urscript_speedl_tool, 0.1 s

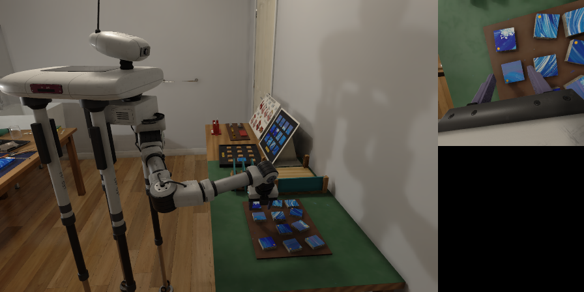R 157 657 937, -2 92 39, 100 0 7, 65. Base. Camera 725, -1 38 93, 100 2 0

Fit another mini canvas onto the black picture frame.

speedl(in_tool([-0.020, 0.003, 0.101, 0.00, 0.00, 0.00]), a=5)
rq_move(104)
set_base([0.000, 0.000, 0.00])
